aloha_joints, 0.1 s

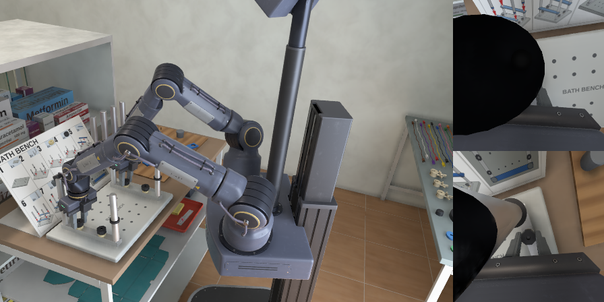R joints -27 61 -51 98 40 30 -3, 510 -261 785, 11 -8 -99, -55 -83 0, 29. L joints -17 71 -1 64 -23 46 -1, 606 2 784, 12 -7 -99, -55 -84 0, 29. Torso joints 502. Base. Camera 189 979 1618, -5 -88 -47, -100 1 8
[-0.301, 1.231, -0.016, 1.120, -0.402, 0.795, -0.023, 0.26, -0.469, 1.068, -0.892, 1.714, 0.695, 0.529, -0.049, 0.26, 0.502, 0.000, 0.000, 0.000]

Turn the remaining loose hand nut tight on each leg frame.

[-0.294, 1.233, -0.001, 1.115, -0.410, 0.802, -0.068, 0.21, -0.467, 1.065, -0.892, 1.715, 0.695, 0.530, -0.052, 0.21, 0.502, 0.000, 0.000, -0.001]
